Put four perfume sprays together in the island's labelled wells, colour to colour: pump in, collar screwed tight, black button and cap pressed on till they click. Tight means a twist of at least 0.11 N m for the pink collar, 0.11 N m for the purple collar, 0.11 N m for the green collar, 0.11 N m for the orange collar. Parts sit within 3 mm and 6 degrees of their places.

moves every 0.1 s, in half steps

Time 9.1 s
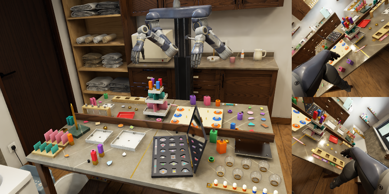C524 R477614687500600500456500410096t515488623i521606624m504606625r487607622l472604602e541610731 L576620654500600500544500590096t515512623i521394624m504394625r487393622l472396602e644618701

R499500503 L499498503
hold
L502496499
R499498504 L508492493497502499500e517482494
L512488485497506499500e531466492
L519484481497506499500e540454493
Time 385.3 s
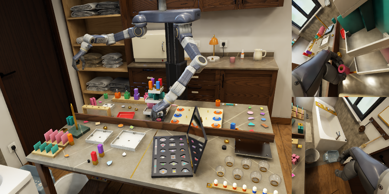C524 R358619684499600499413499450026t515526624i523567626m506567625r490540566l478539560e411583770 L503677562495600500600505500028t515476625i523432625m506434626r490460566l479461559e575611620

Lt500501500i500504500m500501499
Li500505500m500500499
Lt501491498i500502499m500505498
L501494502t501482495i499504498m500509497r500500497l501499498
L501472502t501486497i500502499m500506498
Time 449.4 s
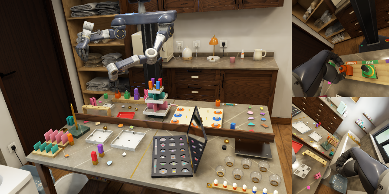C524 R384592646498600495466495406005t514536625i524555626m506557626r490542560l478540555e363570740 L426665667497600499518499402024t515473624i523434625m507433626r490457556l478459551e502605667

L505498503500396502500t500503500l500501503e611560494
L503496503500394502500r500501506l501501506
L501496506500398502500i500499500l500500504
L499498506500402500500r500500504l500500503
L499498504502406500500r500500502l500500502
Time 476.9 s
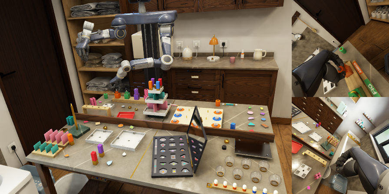C524 R384592646498600495466495406005t514536625i524555626m506557625r490542560l478540555e363570740 L426666667499600497592500460017t516470624i523441625m506437625r490460563l479461556e526617669

L502498502500530500500t500487497i499506498m500508497r500500497l500500498
L504498501498556500500r500500497l500500498
L502496502500544502500t500486496m500509497l500500498
Rt501506498 L500498502500518502500i499506498r500499497l500499498
L502498502t500486496l500499498
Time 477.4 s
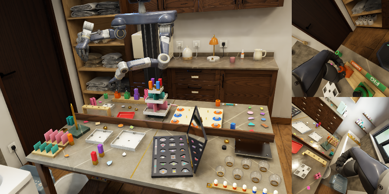C524 R384592645498600495466495406004t515537625i524555626m506557625r490542560l478540555e363570740 L426666667497600498576501435016t516470624i523441625m506437625r490460559l479460553e520614667

Lt500485495
Lr499499499l500499499
Li499507498m499510496l500499499
L502500500500510498500t500484496
L504500499500532498500t500484495r500499499e467476491
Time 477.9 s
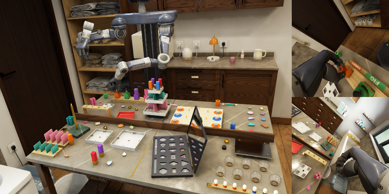C524 R384592645498600495466495406005t515536624i524555626m506557625r490542560l478540555e363570740 L426666667497600497574500432016t516470624i524442625m506437625r490458557l478458551e519614667

L502498502500538500500
L502498502500522502500t500483494m500511495r500499499
hold
hold
hold
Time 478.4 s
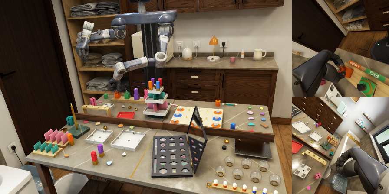C524 R384592645498600495466495406005t515536624i524555626m506557625r490542560l478540555e363570740 L426666667497600498561501421015t516469624i524442625m506437625r490457556l478458551e515611666

hold
L502498502498534498500
L502498502498562500500
L500498502500544500500
L500498502500516500500
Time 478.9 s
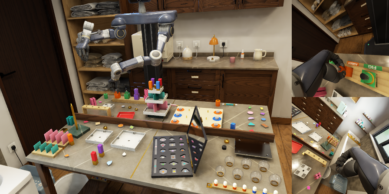C524 R384592645498600495466495406005t515536624i524555626m506557625r490542560l478540555e363570740 L426666667496600499536500407015t517469624i524442625m506437625r490457556l478458551e506606666

hold
Lt497484495r500499500
L504498501
hold
hold
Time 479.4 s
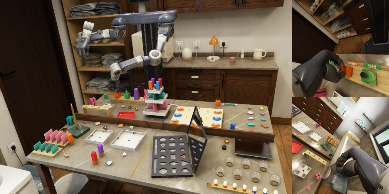C524 R384592645498600495466495406005t515536624i524555626m506557625r490542560l478540555e363570740 L426666667496600499534500406015t517469624i524442625m506437625r490457556l478458551e505606667

L504498501
hold
hold
hold
L502498500500532500500
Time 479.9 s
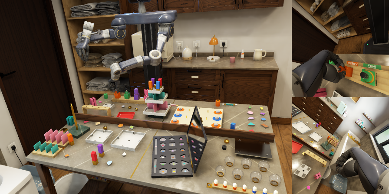C524 R384592645498600495466495406005t515536624i524555626m506557625r490542560l478540555e363570740 L427666667496600499532500405015t517469624i524443625m506437625r490457556l478458551e506606666

L502498500500560500500t496484495i499505498m500512495
L500498502500546500500
hold
hold
hold
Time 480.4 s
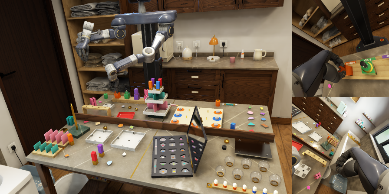C524 R384592645498600495466495406005t515536624i524555626m506557625r490542560l478540555e363570740 L426666667496600500506500400014t518469624i524443624m506437625r490457556l478458551e495601670

Lt496488496i499504499m500509496
Lt498496499i500501500m500503499
Lt500501500i500499500m500499500
Rt500506499 L504498501498494500500t500502500i500498500m500498500
L504500501498460500500t500503500i500496500m500496500e551520479
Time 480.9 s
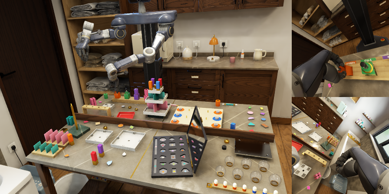C524 R384592646498600495466495406005t514536625i524555626m506557625r490542560l478540555e363570740 L426666667496600499512500401018t518471624i524441625m506435626r490457556l478458551e495601669

L504502501500422500500t500504500i500495500m500496500
L505500503502400500500t498506500i500489500m500495500r500502503l500502504
L505498503500394500500i500489500r500501503l500501503
L503496505500396502500t498502501i500493501m501498500r500502506l501502506
L499496506500402502500i500498501r500501504e568554530
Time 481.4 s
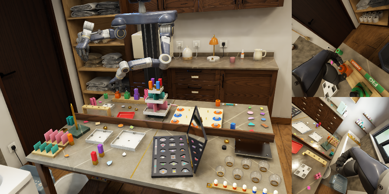C524 R385592645498600495466495406005t514536625i524555626m506557625r490542560l478540555e363570740 L427666667498600496582499442033t516477624i524429625m506430626r490458559l478460554e522615667

L499498504502406502500t499500500l500500503
L498498502502406500500i500501500r500500502l500500502
L500496500500416500500t499493500i500506500m500506500r500501504l500500503
L500496500498450502500t500495500
Rt502507498 Lt500495500i500506500m500506500
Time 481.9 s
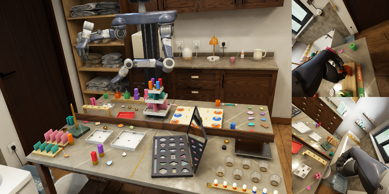C524 R384592646498600495466495406005t514536625i524555626m506557625r490542560l478540555e363570740 L426665667499600496599501514023t515472625i524434626m506435626r490460566l478461560e529625676

Lt500495500i500506500m500506500
Li500506500m500506500
Lt500501500i500506500m500501500
L503500503500512500500t500497499i500502500m500503499
L505502503500548498500t501488497i499504498m500506497r500500499l501500499
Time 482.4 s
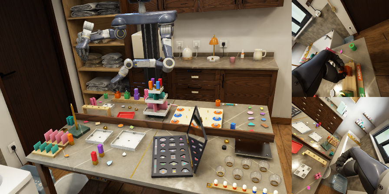C524 R384592645498600495466495406004t514537625i524555626m506557625r490542560l478540555e363570740 L426665667500600496599501510020t515473625i524440626m507437626r490460566l478461560e529625676

L506502501500576498500t502480494i499506497m499509496r500500497l501500497
L504500499500556500500i499507497
L502498500500522502500t499481494i498509497m499510496r500500497
Lt496484496i498508498m500508497r500500497l501500497
Lt495483494i498509497m500509496
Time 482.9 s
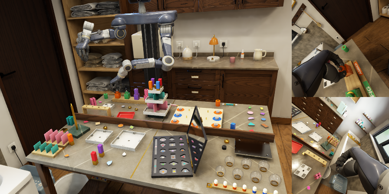C524 R384592645498600495466495406004t514537625i524555626m506557625r490542560l478540555e363570740 L427666667499600496596500473016t519470625i524439626m505438625r490460562l479461556e528620671

L500498502t495481494i498510497m500510496r500500497
Lt496479493r500500497l500500498
Lt497489497i499506498m500506498r500500499l500500499
Lt500499500i500501500m500501500r500500501l500500501
Lt500501500i500498500m500499500
Lt500502500i500497500m500497500
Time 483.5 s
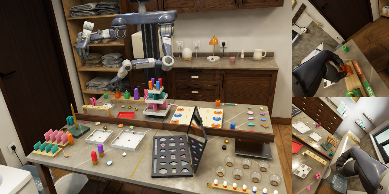C524 R384592645498600495466495406004t514537625i524555626m506557625r490542560l478540555e363570740 L426666667499600496596500473018t519471625i524438626m505438626r491461560l479461555e528620671

Lt499503500i500496500m500496500
Lt499506500i500492500m500492500r500500501l500500501
Lt497507500i500492500m501493500r500500502l500500502
Lt497505500
Lt497501500r500500502l500500502
